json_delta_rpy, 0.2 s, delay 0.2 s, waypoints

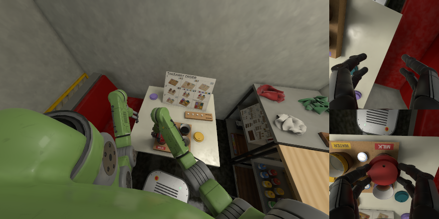R 369 139 139, 0 -1 -100, -20 98 -1, 60, tips 18 -37 146, 18 39 147, -18 39 147, -18 -41 147. L 392 394 154, 0 0 -100, -47 88 0, 79, tips 19 47 147, 18 -48 147, -18 -48 147, -18 48 147. Base. Camera 101 27 854, 54 19 -82, 33 -95 0

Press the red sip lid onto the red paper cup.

{"right": {"position": {"x": 1.7, "y": -0.5, "z": -18.1}, "rotation": {"roll": 0.5, "pitch": -0.1, "yaw": 0.0}, "grip": 0.36, "thumb": {"thumb_x": -0.1, "thumb_y": 12.0, "thumb_z": -1.8}, "index": {"index_x": 0.0, "index_y": -21.7, "index_z": -4.0}, "middle": {"middle_x": 0.0, "middle_y": -20.7, "middle_z": -4.0}, "ring": {"ring_x": 0.0, "ring_y": 23.1, "ring_z": -4.0}}, "left": {"position": {"x": 0.1, "y": -1.1, "z": 0.5}, "thumb": {"thumb_x": 0.0, "thumb_y": -0.6, "thumb_z": 0.0}, "index": {"index_x": 0.0, "index_y": -0.4, "index_z": 0.0}, "middle": {"middle_x": 0.0, "middle_y": 0.2, "middle_z": 0.0}, "ring": {"ring_x": 0.0, "ring_y": 0.3, "ring_z": 0.0}}, "base": {"forward": -0.2, "left": 0.4, "turn_left": 0.0}}
